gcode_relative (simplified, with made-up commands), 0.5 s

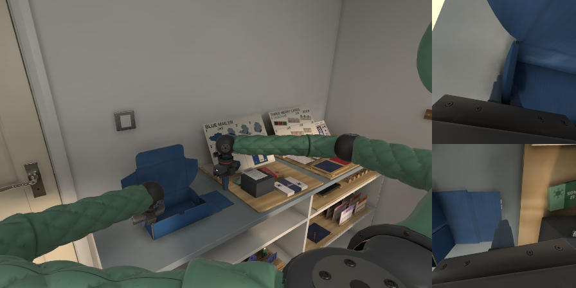R 842 -18 48, 0 0 -100, 34 -94 0, 0. L 788 354 19, 51 9 -85, 18 -98 0, 9. Base. Camera 5 413 604, 85 -39 -34, -42 -91 -1

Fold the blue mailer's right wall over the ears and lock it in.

T1 G91 G1 X6.1 Y-7.1 Z-20.9 A0.0 B0.2 C-7.8 S0.3
T2 G91 G1 X0.0 Y0.0 Z0.0 A0.0 B0.0 C0.0 S7.3
